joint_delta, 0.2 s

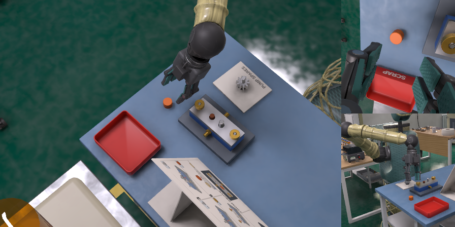R joints 133 31 60 103 -76 -74 47, 767 -91 135, 33 -10 -94, -26 95 -19, 55. Torso joints 432. Camera 999 560 1360, -13 -43 -89, -93 38 -4

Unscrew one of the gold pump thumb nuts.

R509478489484555484715500
